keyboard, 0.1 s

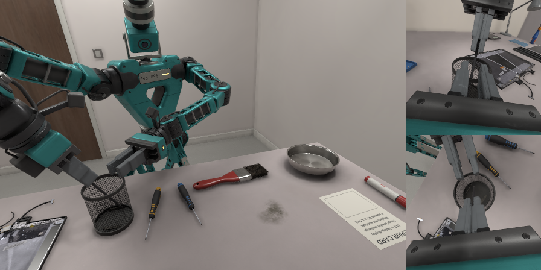R -249 228 340, 24 90 37, 82 2 -57, 5. L -212 249 398, -47 8 -88, -88 0 47, 21. Camera 369, -3 41 91, 100 7 0

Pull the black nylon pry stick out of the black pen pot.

R> x5
